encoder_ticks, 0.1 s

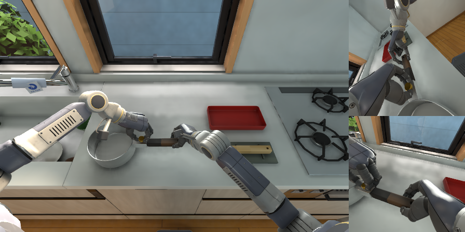R joints 48 26 -86 99 18 -54 55, 478 1 63, 1 50 -87, 100 0 0, 22, tips 15 29 124, 23 66 125, 6 66 126, -10 43 56, -22 42 51. L joints 51 63 -89 85 92 -65 -55, 476 134 90, 0 1 -100, -14 99 1, 16, tips 15 -32 124, 24 -62 125, 7 -63 125, -9 -41 57, -21 -40 52. Torso joints 665. Base. Camera 110 1 671, 64 0 -77, 0 -100 0
2595,2340,1072,3179,2252,1430,2668,22,15,29,124,23,66,125,6,66,126,-10,43,56,-22,42,51,2623,2768,1033,3011,3097,1311,1425,16,15,-32,124,24,-62,125,7,-63,125,-9,-41,57,-21,-40,52,665,0,0,2048

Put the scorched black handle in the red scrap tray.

2596,2340,1072,3178,2253,1431,2667,7,18,57,114,21,51,120,5,52,120,-10,43,56,-21,42,51,2697,2721,1005,3129,2890,1400,1762,1,18,-50,118,23,-53,122,6,-52,121,-10,-42,56,-21,-41,52,665,0,0,2048
